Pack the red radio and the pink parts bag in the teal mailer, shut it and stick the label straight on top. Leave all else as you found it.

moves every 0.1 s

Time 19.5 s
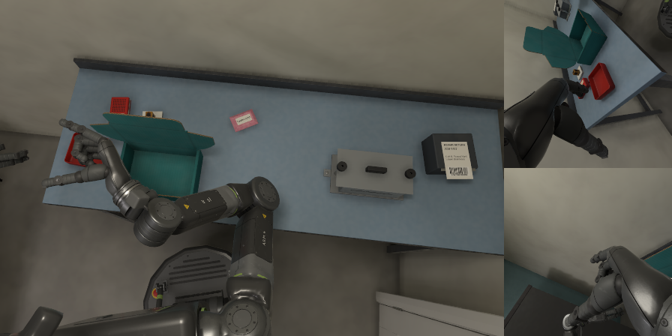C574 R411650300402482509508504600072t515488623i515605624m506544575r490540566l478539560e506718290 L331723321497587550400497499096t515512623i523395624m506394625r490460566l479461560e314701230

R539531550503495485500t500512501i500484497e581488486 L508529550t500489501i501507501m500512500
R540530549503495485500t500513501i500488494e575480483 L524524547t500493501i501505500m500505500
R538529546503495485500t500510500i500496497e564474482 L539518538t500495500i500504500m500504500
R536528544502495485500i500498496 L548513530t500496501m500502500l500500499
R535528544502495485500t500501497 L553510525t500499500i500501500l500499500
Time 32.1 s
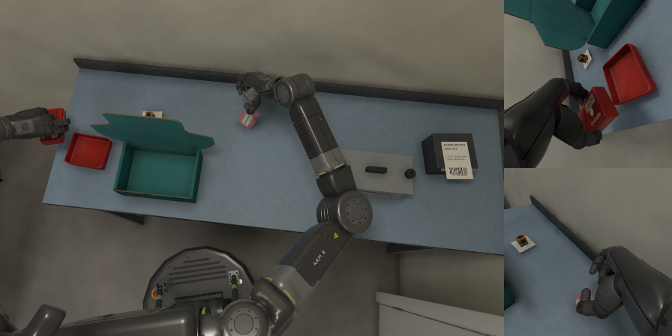C574 R493725361461591482463502593015t517526605i518568605m506545563r490543556l478542551e551695277 L355734347489587549401496486054t515488624i524420625m506418625r490457556l478458551e327708248

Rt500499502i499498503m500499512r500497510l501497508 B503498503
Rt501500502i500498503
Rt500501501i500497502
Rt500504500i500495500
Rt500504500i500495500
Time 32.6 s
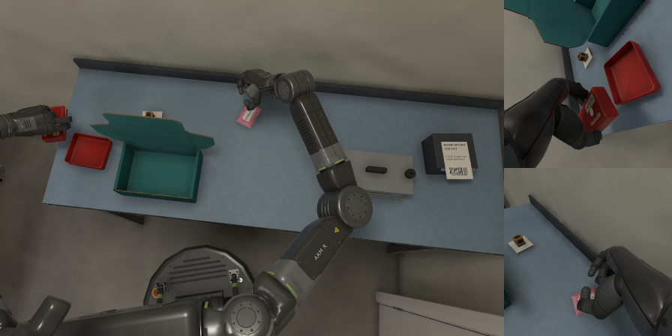C574 R493726365461590481462502592009t517529606i518563608m506544574r490540566l479539559e551695279 L355734349489587548401496485054t514489624i524420625m506418625r490457556l478458551e327708249

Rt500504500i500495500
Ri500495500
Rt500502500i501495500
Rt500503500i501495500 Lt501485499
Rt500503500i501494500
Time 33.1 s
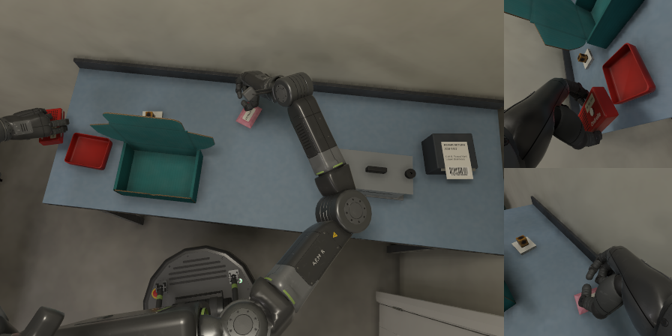C574 R492724363462591482462502592002t517533607i519557608m506544574r490540566l479539559e551695279 L354734347489586549401496485054t514489624i524420625m506418625r490457556l478458551e327708249

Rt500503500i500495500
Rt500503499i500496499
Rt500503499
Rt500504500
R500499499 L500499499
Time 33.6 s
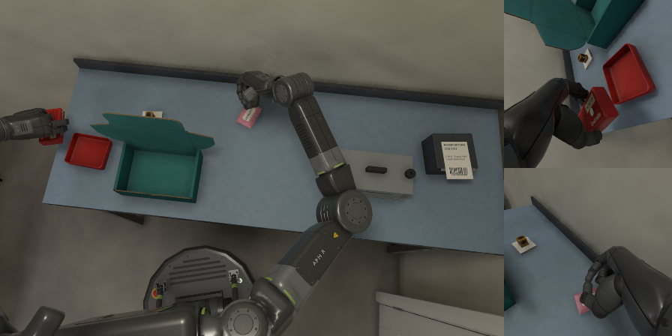C574 R492724363462591482462502592000t517538606i519552608m506544575r490540566l479539559e551695279 L354734347489586549401496485054t515488624i524420625m506418625r490457556l478458551e327708249

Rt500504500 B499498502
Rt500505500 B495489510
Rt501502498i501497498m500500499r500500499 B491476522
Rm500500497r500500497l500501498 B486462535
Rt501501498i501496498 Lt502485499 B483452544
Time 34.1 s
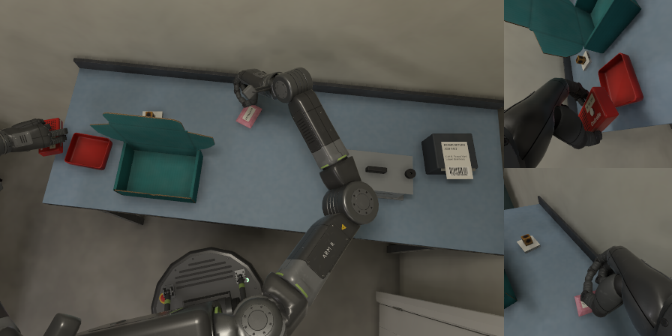C574 R491724363464591479454502589000t518540606i520551607m506544573r490540564l479539558e557694283 L355734337486587548403497477054t515489624i524420625m506418625r490457556l478458551e334708239

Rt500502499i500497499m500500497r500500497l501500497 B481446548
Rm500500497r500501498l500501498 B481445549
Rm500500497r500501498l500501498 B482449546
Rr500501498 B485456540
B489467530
